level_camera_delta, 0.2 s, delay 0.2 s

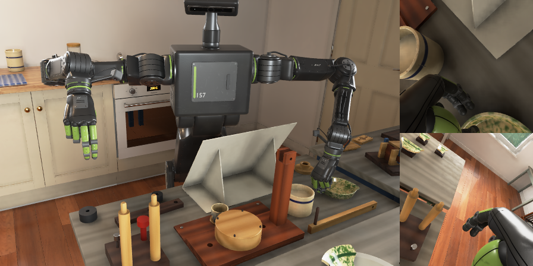R -277 384 836, -1 100 1, 31 1 -95, 72, tips 15 3 125, 24 90 126, 6 90 125, -10 40 66, -21 39 60. L 504 681 1179, 42 88 20, 80 -47 38, 23, tips 15 -28 124, 24 -66 126, 6 -66 125, -10 -40 66, -21 -39 60. Base. Camera 1483, 1 37 93, 100 -3 0

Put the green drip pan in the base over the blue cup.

R500500500500500500501t500500500i500501500r500500500l501501499 L506517502499500500500t500500500i500500500m501500500r500500499l500501500 B500500500
